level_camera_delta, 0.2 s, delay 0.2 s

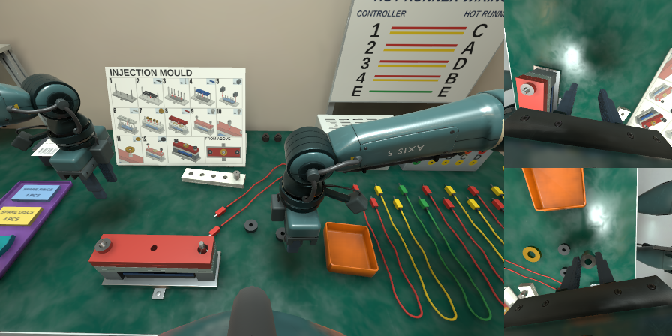R 77 414 245, 0 100 0, 0 0 -100, 27. L -323 385 358, -1 100 0, 2 0 100, 40. Base. Head 0 43. Camera 527, 0 68 73, 100 0 0

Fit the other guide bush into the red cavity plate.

R401449493500501500474 L500500500 B500500500
